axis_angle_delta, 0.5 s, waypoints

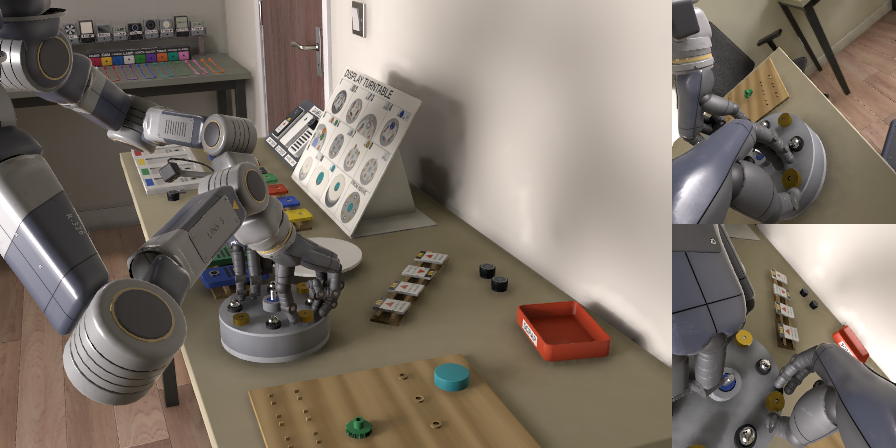R 462 -46 67, 0 0 -100, 89 45 0, 29, tips 15 25 125, 23 68 125, 6 69 125, -10 40 66, -21 39 60. L 378 56 67, 0 0 -100, -16 99 0, 28, tips 15 -26 124, 24 -68 125, 6 -69 125, -10 -40 66, -21 -39 60. Base. Camera 344 -1062 596, 15 92 -36, 99 -17 -2

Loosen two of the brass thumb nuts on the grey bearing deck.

right position: 0.0 0.0 -0.6; rotation: 0.11 -0.96 0.27 0.1; gripper: 2.4; thumb: 0.0 0.5 0.0; index: 0.0 -0.3 0.0; middle: 0.0 -0.4 0.0; little: 0.0 0.0 0.0
left position: 0.0 0.0 -0.5; rotation: 0.47 -0.41 0.78 0.1; gripper: 2.5; thumb: 0.0 -0.4 0.1; index: 0.0 0.2 0.1; middle: 0.0 0.3 0.1; ring: 0.0 0.0 0.0; little: 0.0 0.0 0.0
base: 0.0 0.0 0.0
